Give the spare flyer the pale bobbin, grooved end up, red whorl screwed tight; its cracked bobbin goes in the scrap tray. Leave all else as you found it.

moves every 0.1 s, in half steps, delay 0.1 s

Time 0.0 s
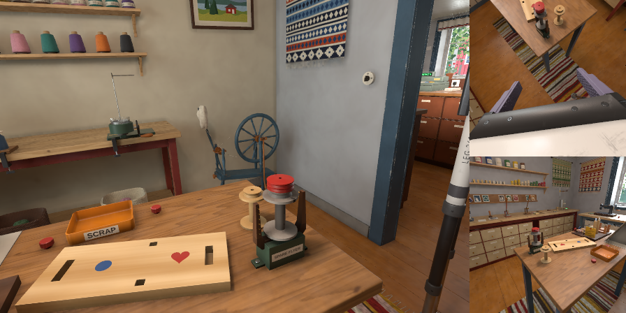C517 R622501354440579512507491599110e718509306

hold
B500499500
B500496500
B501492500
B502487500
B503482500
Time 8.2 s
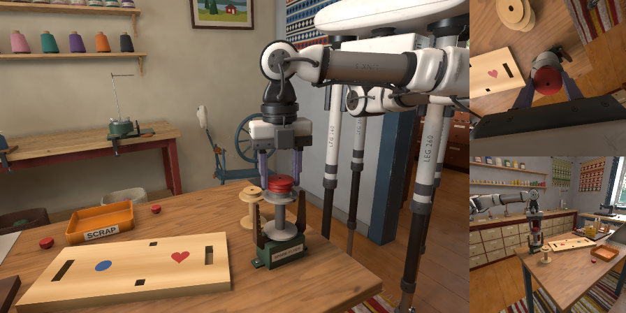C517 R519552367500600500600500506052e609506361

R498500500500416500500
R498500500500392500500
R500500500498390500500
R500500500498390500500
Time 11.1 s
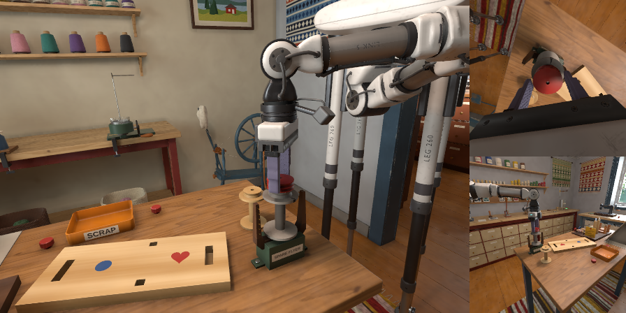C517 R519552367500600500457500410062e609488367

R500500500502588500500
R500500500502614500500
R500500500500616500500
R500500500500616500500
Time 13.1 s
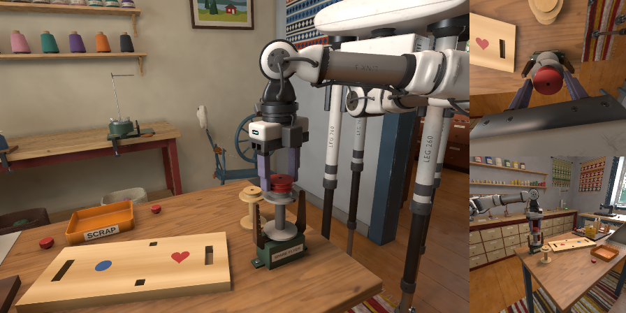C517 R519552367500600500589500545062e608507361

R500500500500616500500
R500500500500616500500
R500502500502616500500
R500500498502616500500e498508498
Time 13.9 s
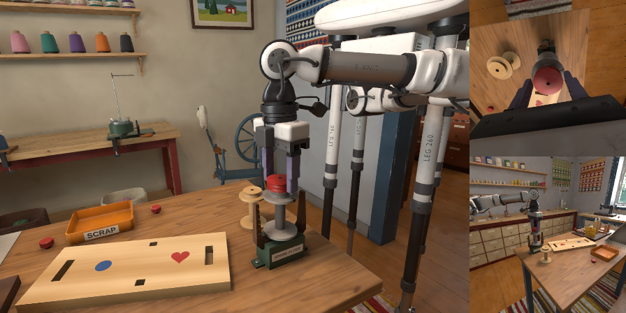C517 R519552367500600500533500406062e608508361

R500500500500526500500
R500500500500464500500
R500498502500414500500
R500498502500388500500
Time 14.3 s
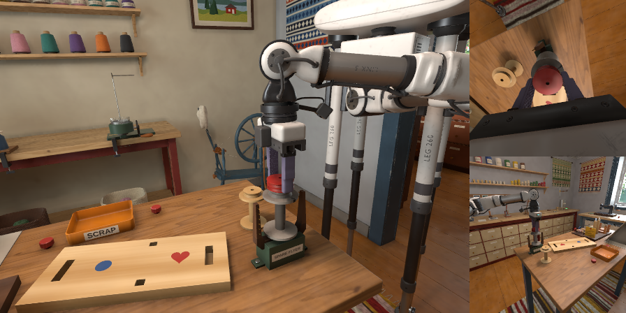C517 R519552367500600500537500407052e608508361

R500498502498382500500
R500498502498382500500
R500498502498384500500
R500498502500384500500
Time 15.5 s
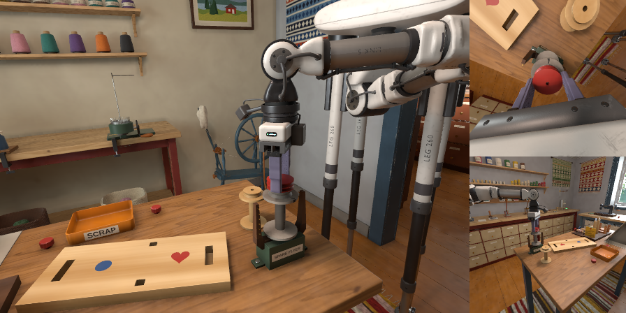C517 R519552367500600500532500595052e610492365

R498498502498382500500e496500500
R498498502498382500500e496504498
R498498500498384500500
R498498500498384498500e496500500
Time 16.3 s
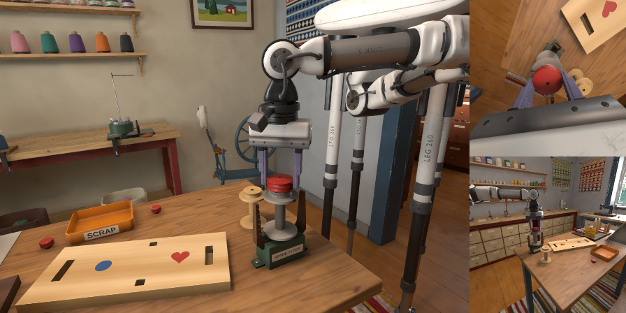C517 R519552367499600501404499527052e610492365

R498498500498384498500
R498498500498382498500e496498500
R498498500500382498500e496504498
R498498500500382498500
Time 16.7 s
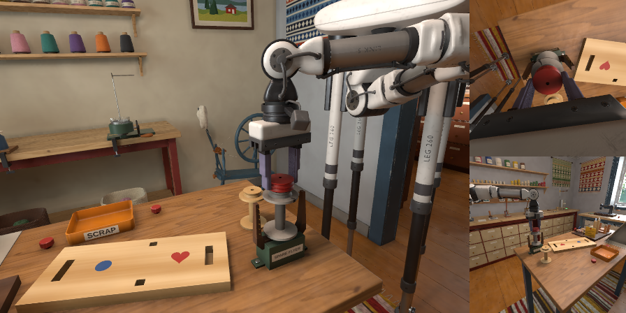C517 R519552367500600500414499448052e610491365

R500498500500390498510
R500498500500426500500
R500498500500464500500
hold
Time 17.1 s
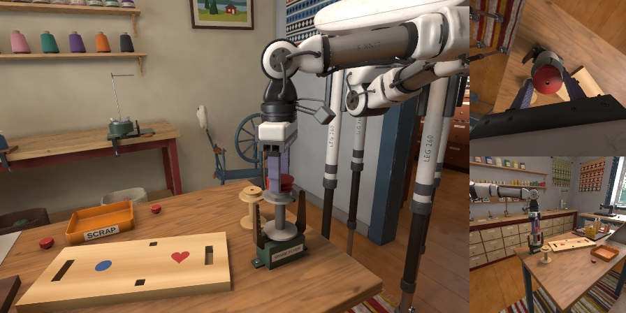C517 R519552367499600500461499408062e610488367

hold
hold
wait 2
R500500500500546500500
R500500500502590500500
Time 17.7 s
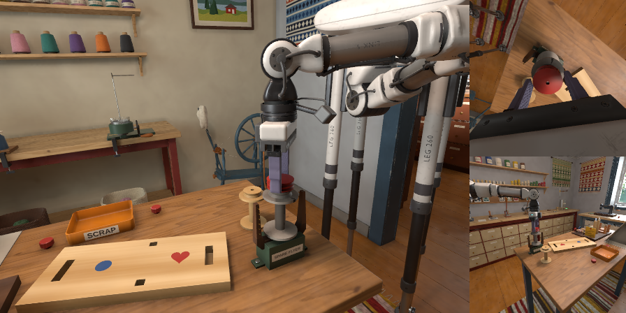C517 R519552367500600500462500408062e610488366

R500502502502614500500
R500500500500616500500e499536488
R500500500500618500500
R500500500500618500500
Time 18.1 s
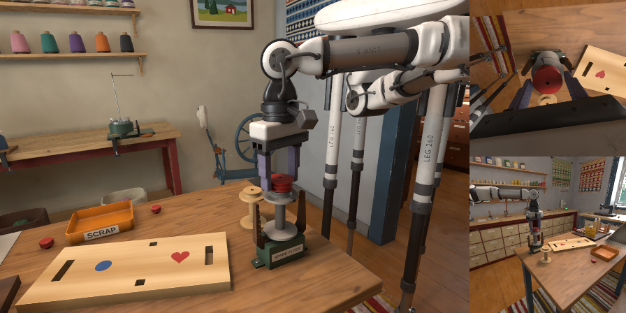C517 R519552367500600500412500452062e610493365

R500500500502616500500
R500500500502616500500
R500500500502618500500
R500502500500618500500
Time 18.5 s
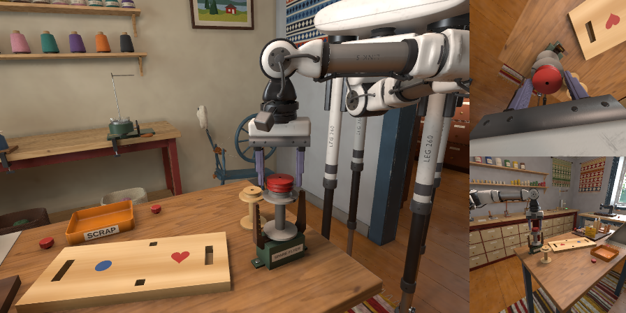C517 R519552367500600500405500531062e609499363

R500500500500616502500
R500500500500616502500e498530494
R500500500502618500500
R500502500502618500500
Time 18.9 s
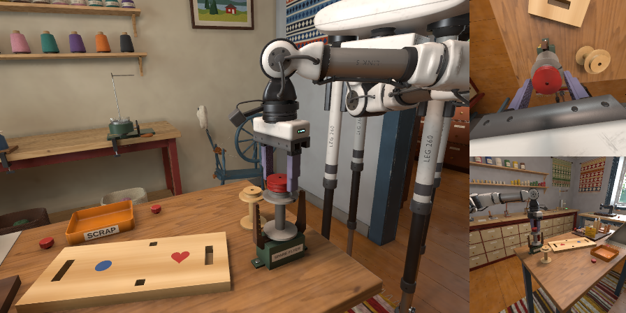C517 R519552367500600500457500590062e609504362

R500500500500616500500
R500500500500616500500e502490502
R500500500500618500500
R500500500502618500500
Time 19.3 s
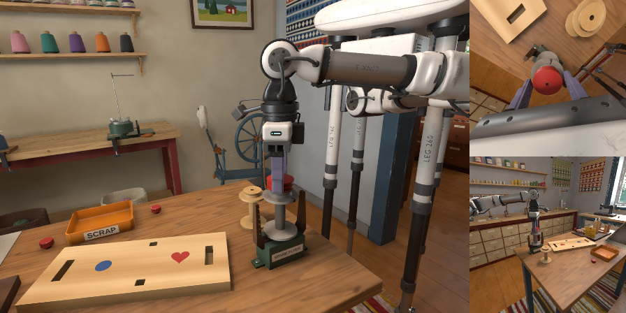C517 R519552367500600500546500589062e609506361

R500500500502616500500
R498500498500616500500e496506498
R500500500500616500500e500484502
R500500502502618500500
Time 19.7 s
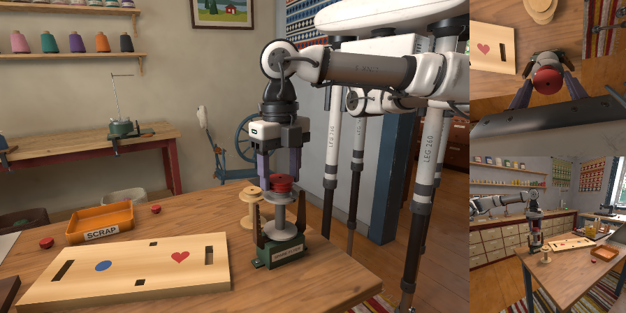C517 R519552367500600500593500537062e608508361

R500500500502618500500
R500500500502618500500
R500500500500616500500e500488502
R500500500500616500500e504478504
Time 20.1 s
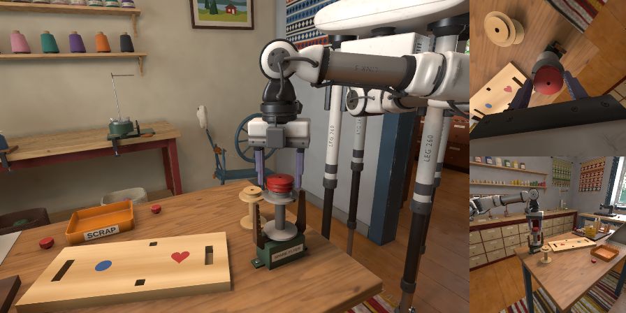C517 R519552367500600500591500458062e608509361

R500498500500616500500
R500500500502610500481
R500500500502574500500
R500500500500528500500
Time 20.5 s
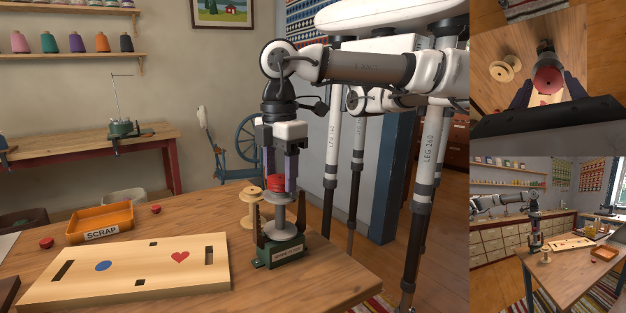C517 R519552367500600500533500406062e608507361

R500500500498464500500
R500500500498414500500
R500500502500388500500
R500500502500382500500
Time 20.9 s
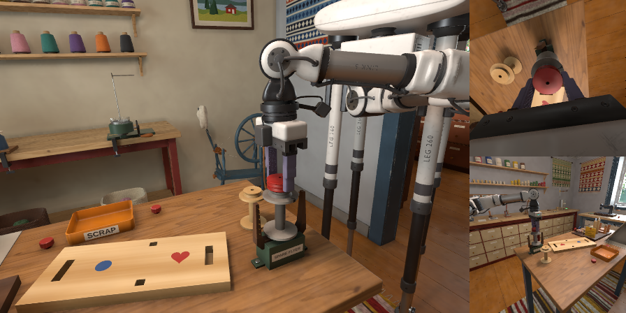C517 R519552367500600500546500411053e608507361

R500500502498382500500
R500500502498382500500
R500500502498382500500
R500500502500382500500
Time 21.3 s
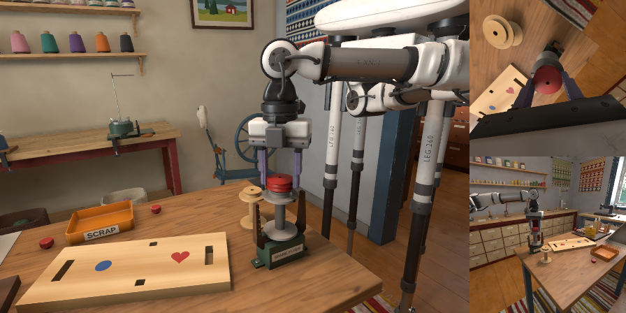C517 R519552367500600500596500471053e609502362

R498500502500382498500
R498500502500382498500
R498500502500380500500
R498500502500380500500
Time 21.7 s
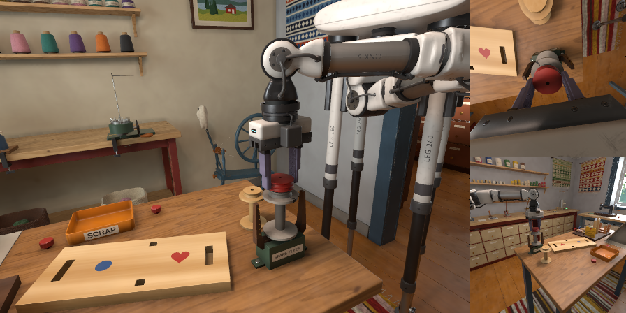C517 R519552367500600500587500550053e610497363

R498500502500382498500
R498500502500382498500e496484504
R498500502498382500500e496498500
R496500502498382500500
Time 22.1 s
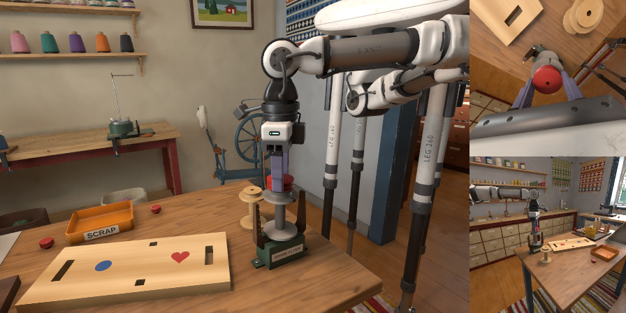C517 R519552367500600500513500599053e610492365

R496500502498382500500e498506498
R498500500498382500500
R498500500498382500500e498490504
R498500500498380500500e498498500
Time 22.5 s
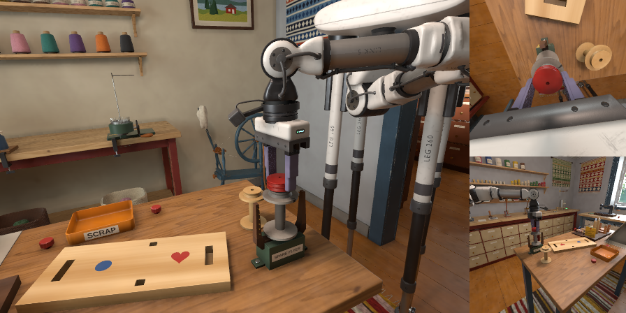C517 R519552367500600501437499578053e610491365

R498500500498380498500e498504498
R498500500498382498500e496494502
R498500500498382498500e496500500
R498500500498382498500
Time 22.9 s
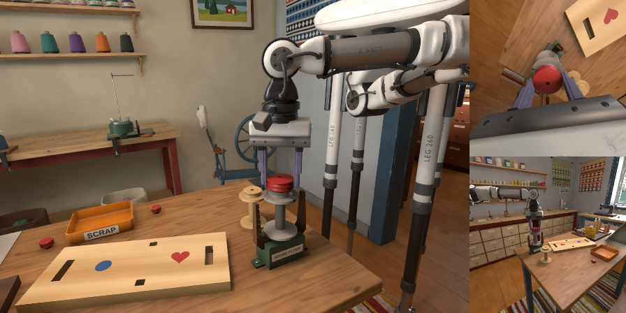C517 R519552367499600501402499518053e610492365

R498500500498382498500e494502498
R500500500498382498500e494502498
R500500500500382498500
R500500500500390498510
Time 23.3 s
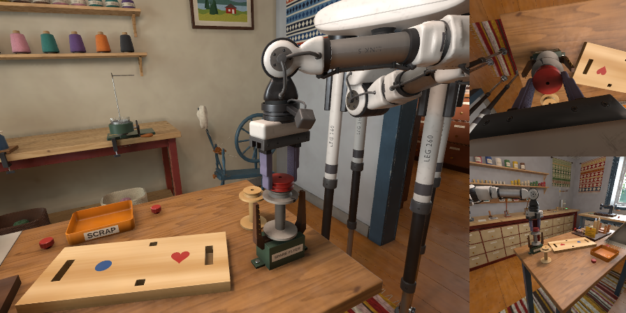C517 R519552367499600500426499432053e610491365

R500500500500424498509
R500500500500464498500
hold
hold
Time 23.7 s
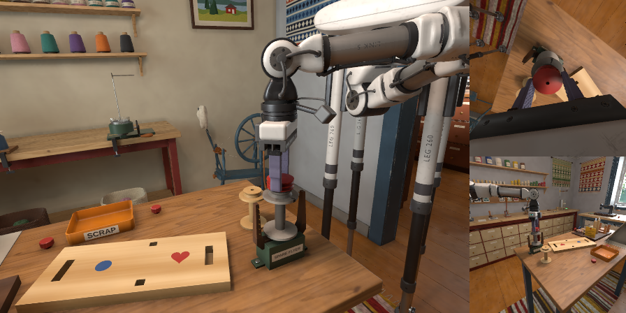C517 R519552367499600500463500407053e610488367

hold
hold
hold
R500500500500544500500
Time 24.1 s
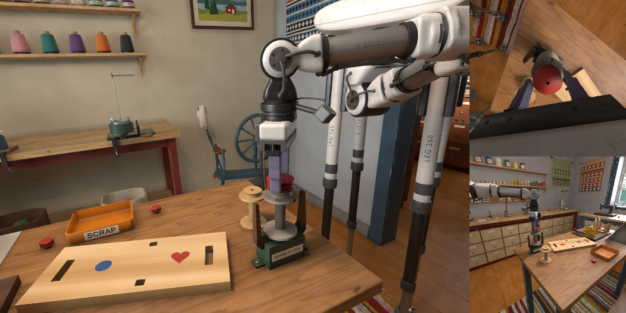C517 R519552367500600500463500407062e609488367

R500500500502590500500e501534488
R500500500502616500500
R500500500502616500500
R500500500500616500500
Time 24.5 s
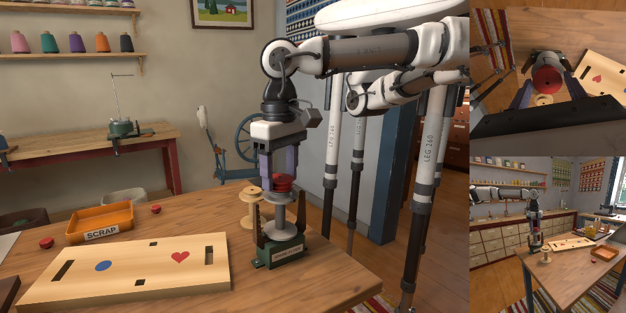C517 R519552367500600500417500444062e610493365

R500500500500616500500
R500502500500618500500
R500500500502618500500
R500500500502618500500
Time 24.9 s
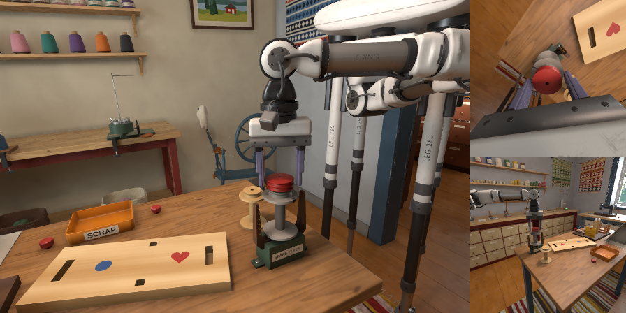C517 R519552367500600500402500522062e609498363

R500500500502616500500e496534492
R500500500502616502500
R500500500502616502500
R500500500500618500500
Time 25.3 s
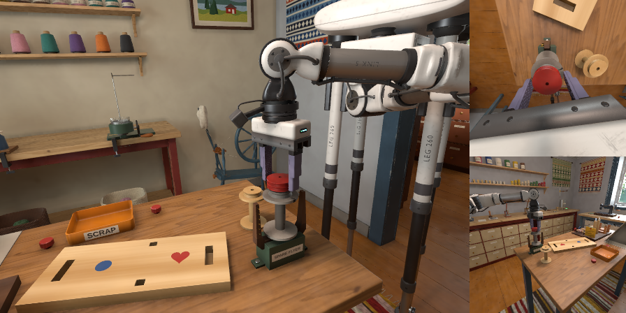C517 R519552367500600500457499590062e609505362

R500502502500618500500
R498500500500618500500e500500500
R500500500502616500500e502488502
R500500500502616500500
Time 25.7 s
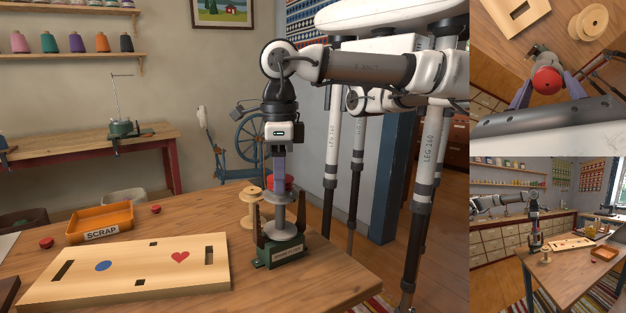C517 R519552367500600500527500596062e608507361

R500500500502616500500
R500500500500618500500e500512498
R500500500500618500500e500488502
R500500500502616500500
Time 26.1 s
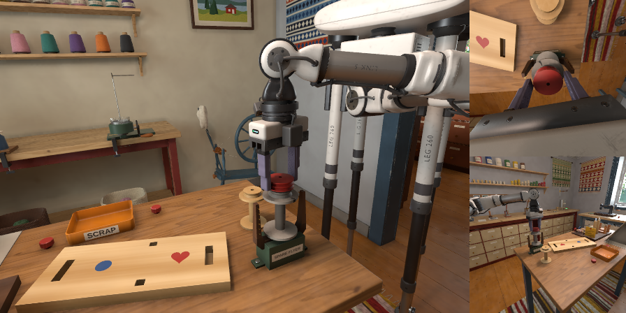C517 R519552367500600500589500546062e608508361

R500500500502616500500
R500502500502616500500
R500500500500618500500e504492502
R500498500502618500500e506480504
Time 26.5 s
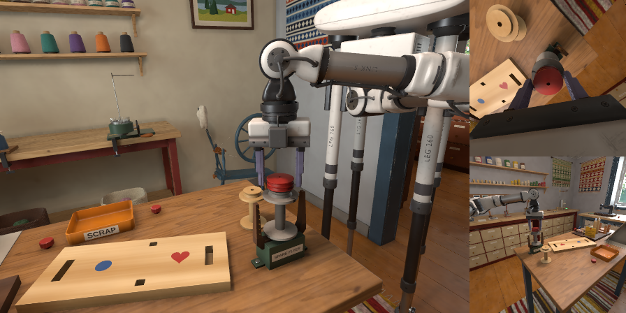C517 R519552367500600500591500458062e608508361

R500498500502618500500
R500500500502616500500
R500502500500610502481
R500500500500574500500
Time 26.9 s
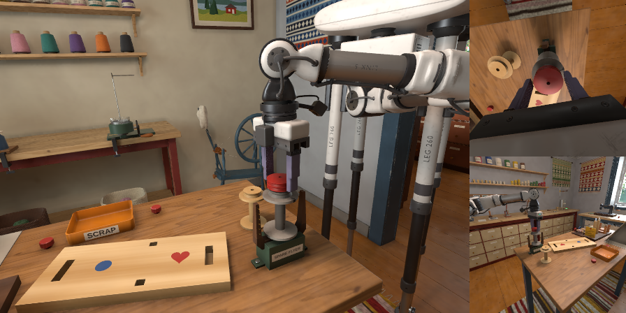C517 R519552367500600500542500409062e608507361

R500500500500526500500
R498500500500464500500
R500500500500414500500
R500500502500388500500
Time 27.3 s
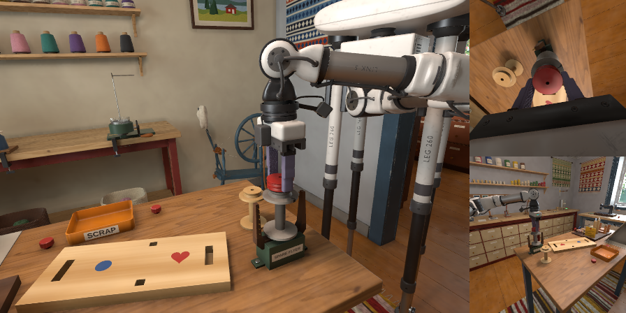C517 R519552367500600500537500407053e608509361

R500500502498382500500
R500500502498382500500
R500500502500384500500
R500500502500384498500
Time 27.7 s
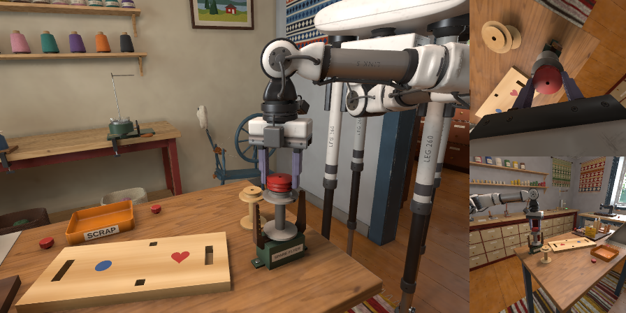C517 R519552366499600500596501472052e609503362

R500500504500382498500
R498500504500382498500
R498500504500382498500
R498500502500382498500
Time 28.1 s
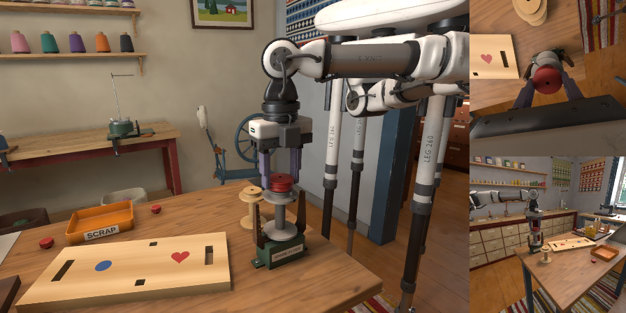C517 R519552366499600500591500541052e610500363

R498500502500382498500
R498500502500384498500
R496500502500384500500
R496500502500382500500e496492502
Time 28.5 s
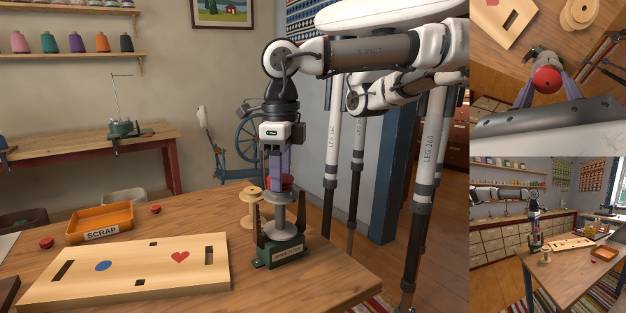C517 R519552367500600500533500594052e610493365

R496500502500382500500e498498500
R496500502500382500500e498498500
R496500502498382500500e498504498
R496500500498382500500
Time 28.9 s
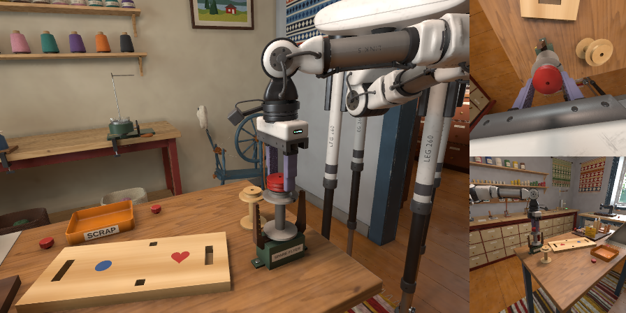C517 R519552367500600500445500583052e610492365

R496500500498382500500e498492502
R498500500498382500500e498500500
R498500500498382498500
R498500500498384498500e498500500
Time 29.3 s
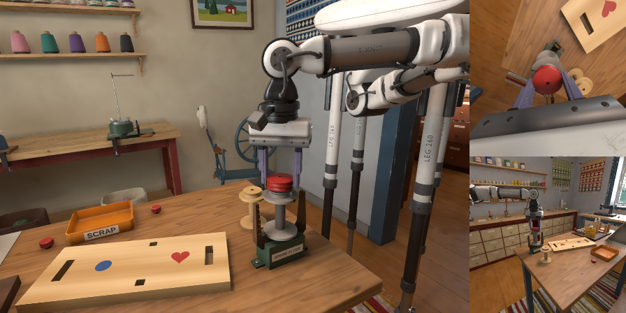C517 R519552367499600501404499527052e610491365

R498500500498384498500e496504498
R498500500498382498500
R498500500498382498500e496502498
R500500500500382498500e496504498
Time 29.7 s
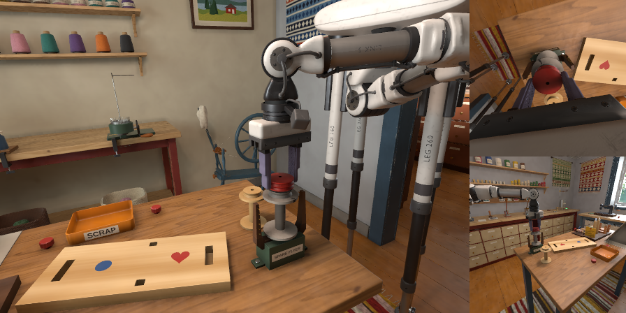C517 R519552367499600500414499448052e610491365

R500500500500390498510
R500500500500426498500
R500500500500464498500
hold
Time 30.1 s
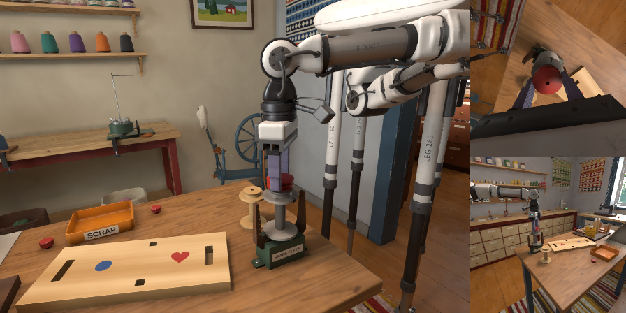C517 R519552367500600500461500408059e609489366

hold
hold
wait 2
R500500500502544500500
R500500500502590502500
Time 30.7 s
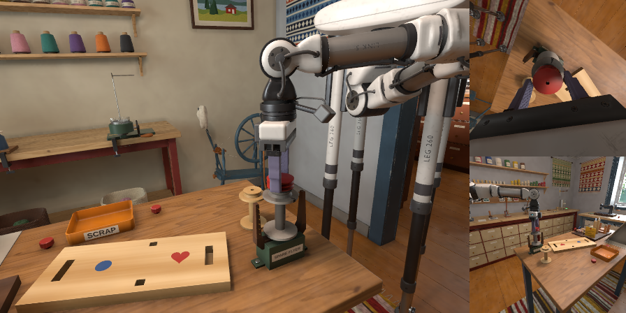C517 R519552367500600500463500407062e609489366

R500500500502614502500
R500500500500616500500e499536488
R500500500500618500500
R500500500500618500500
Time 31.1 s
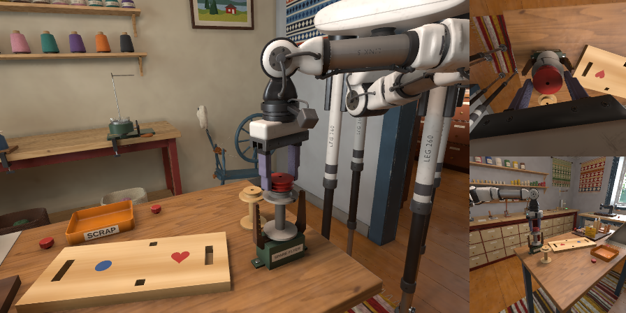C517 R519551367500600500408500461062e609497364

R500500500500616500500
R500500502502616500500
R500500500502616500500
R500500500502616500500
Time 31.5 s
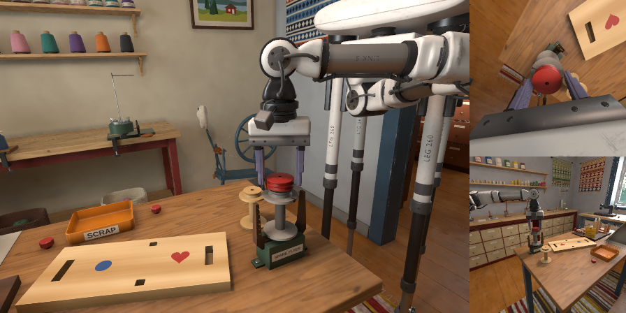C517 R519551367500600500405500531062e609500363

R500500500500616500500
R500500500500618500500e498532494
R500500500502618502500
R500502500502616500500e500514498
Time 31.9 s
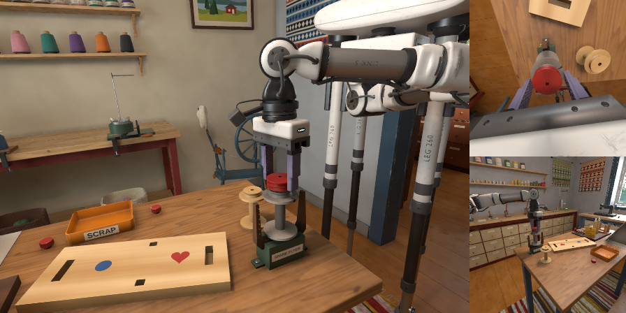C517 R519551367500600500466500594062e608507361

R500500500500616500500e500486502
R500500500500616500500
R500498500502616500500
R500502500502616500500
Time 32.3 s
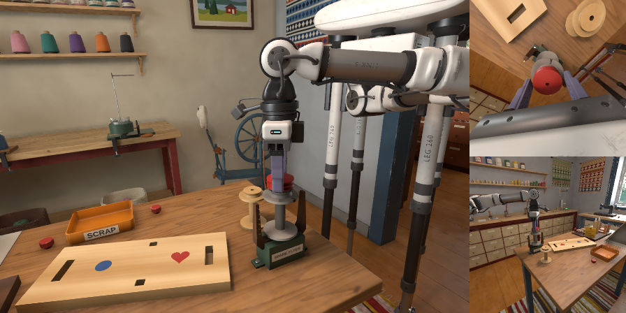C517 R519551367500600500536500593062e608506361

R498500500502616500500e502490502
R500500500502618500500e502480504
R500498500500618500500
R500500500500616500500
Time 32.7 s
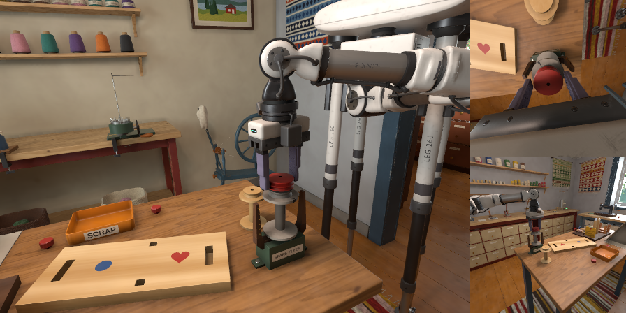C517 R519551367500600500592500539062e608506361

R500502500502616500500e500500500
R500500500502610500481e502488502
R500500500500574500500
R500500500500526500500
